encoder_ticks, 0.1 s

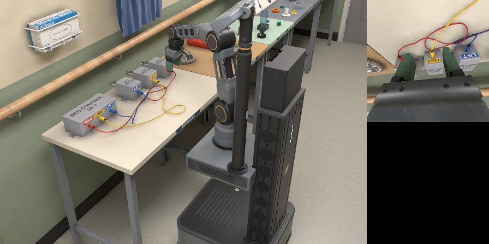R joints 24 9 98 5 64 -25, 471 -171 159, 17 0 -98, 1 100 0, 58. Torso joints 298. Base. Camera -597 1437 1052, 45 -71 -54, -85 -52 -2
2325,2146,3165,2101,2780,1760,58,298,0,0,2048

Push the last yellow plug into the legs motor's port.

2333,2119,3178,2101,2797,1753,58,298,0,0,2048
